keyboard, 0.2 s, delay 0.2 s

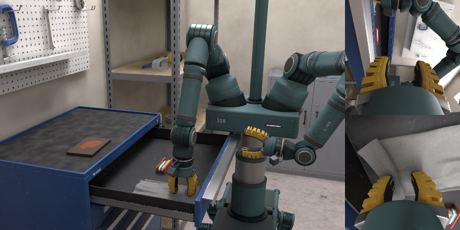R 33 586 1050, -1 100 -1, -95 -1 31, 37. L 256 445 1138, -94 -9 31, 9 -100 -3, 52. Camera 604, 0 29 96, 100 0 0

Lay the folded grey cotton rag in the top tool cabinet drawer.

R> a2 r22 w1 e2 x2 L> x1
